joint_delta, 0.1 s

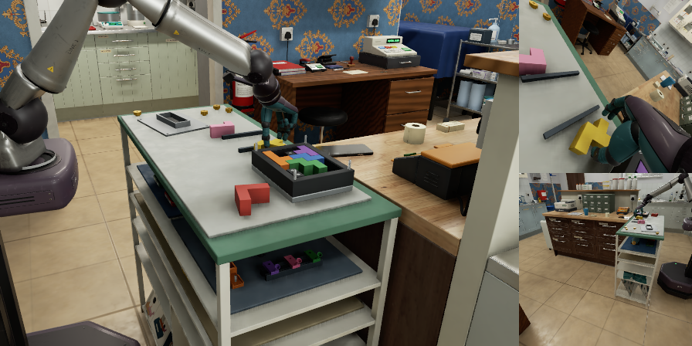R joints 19 39 17 83 27 35 -63, 657 9 911, 0 0 -100, 81 59 0, 60, tips 15 9 124, 23 84 125, 6 84 125, -10 41 66, -22 39 60. Torso joints 609. Base. Camera 236 -1030 1294, 32 86 -40, 94 -34 2

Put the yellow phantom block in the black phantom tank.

R502505503504502491495501t500500500i500500500m500500500r500500500l500500500 B500500500
